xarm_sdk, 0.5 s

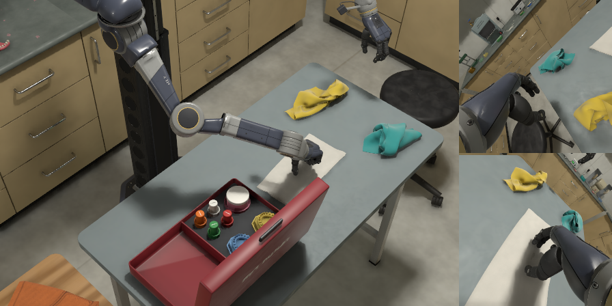R 538 69 820, 0 0 -100, -4 100 0, 51, tips 15 14 124, 24 80 125, 7 80 126, -10 40 66, -21 39 59. L 482 500 983, 0 0 -100, -98 18 0, 39, tips 15 -20 124, 23 -74 125, 6 -74 125, -10 -40 66, -21 -39 60. Base. Camera 1255 -1076 2353, -45 50 -74, 74 67 0
right.set_servo_cartesian([537.7, 69.1, 819.9, 179.9, -0.2, -177.5])
right.set_gripper_position(453)
right.move_thumb(14.9, 13.7, 124.4)
right.move_index(24.0, 79.8, 125.1)
right.move_middle(6.6, 79.9, 125.6)
right.move_ring(-9.9, 40.0, 65.9)
right.move_little(-21.1, 39.1, 59.4)
left.set_servo_cartesian([482.2, 499.8, 982.8, 179.7, 0.1, -100.3])
left.set_gripper_position(349)
left.move_thumb(14.7, -19.6, 124.4)
left.move_index(23.3, -73.9, 125.2)
left.move_middle(6.1, -74.1, 125.1)
left.move_ring(-9.7, -40.2, 65.8)
left.move_little(-21.4, -39.4, 59.7)
base.move(0.0, 0.0, 0.0)

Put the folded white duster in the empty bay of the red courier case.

right.set_servo_cartesian([538.1, 70.0, 814.1, 179.9, 0.0, -177.5])
right.set_gripper_position(406)
right.move_thumb(14.9, 18.2, 124.3)
right.move_index(24.0, 75.8, 125.1)
right.move_middle(6.6, 76.3, 125.2)
right.move_ring(-9.9, 39.9, 65.4)
right.move_little(-21.7, 38.8, 59.6)
left.set_servo_cartesian([482.2, 500.2, 982.6, 179.7, 0.1, -100.3])
left.set_gripper_position(352)
left.move_thumb(14.8, -18.8, 124.5)
left.move_ring(-9.7, -40.2, 65.9)
left.move_little(-20.9, -39.5, 59.1)
base.move(0.1, 0.0, 0.0)
